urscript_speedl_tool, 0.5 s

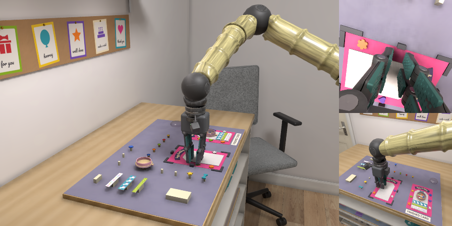R 78 458 935, 1 100 0, -93 1 36, 20. Camera 498, 0 31 95, 100 1 0

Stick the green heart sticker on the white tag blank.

speedl(in_tool([-0.001, 0.003, 0.008, 0.00, 0.00, 0.00]), a=5)
rq_move(210)
